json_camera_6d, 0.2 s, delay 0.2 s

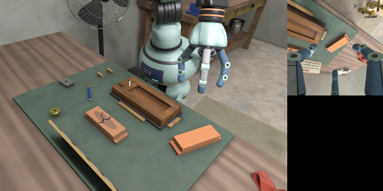R 151 -35 563, -7 96 29, 73 25 -63, 102, tips 0 -60 147, 51 29 147, -51 29 147. Base. Camera 468, 7 -79 -61
{"arm": {"position": [0.151, -0.035, 0.563], "rotation": [0.675, -0.164, 0.720, 0.735, 0.246, -0.632], "gripper": 0.102, "thumb": [0.000, -0.060, 0.147], "index": [0.051, 0.029, 0.147], "middle": [-0.051, 0.029, 0.147]}, "base": [0.000, 0.000, 0.000]}

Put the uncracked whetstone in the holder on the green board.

{"arm": {"position": [0.156, -0.022, 0.545], "rotation": [0.842, -0.077, 0.534, 0.539, 0.164, -0.826], "gripper": 0.103, "thumb": [0.000, -0.059, 0.147], "index": [0.051, 0.030, 0.147], "middle": [-0.051, 0.030, 0.147]}, "base": [0.000, 0.000, 0.000]}
